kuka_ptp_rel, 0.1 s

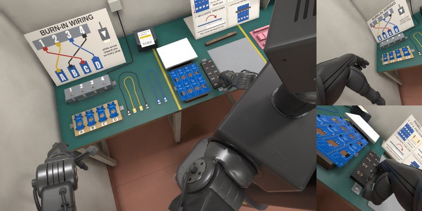R joints -44 26 -5 127 -20 -56 63, 262 -293 828, 3 -1 -100, 87 -49 3, 4, tips 15 27 90, 15 52 91, 5 36 62, -8 33 56, -18 33 50. L joints 31 109 -34 129 79 -47 39, 413 386 1157, 0 0 -100, -100 0 0, 81, tips 13 10 103, 18 -89 104, 3 -90 105, -11 -90 102, -24 -88 86. Torso joints 842. Base. Camera 113 267 1738, 33 -26 -91, -76 -65 -9

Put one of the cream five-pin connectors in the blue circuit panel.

R: PTP_REL {A1 0.28, A2 0.16, A3 0.13, A4 -0.59, A5 0.28, A6 0.36, A7 0.03}
R: GRIP(4.3)
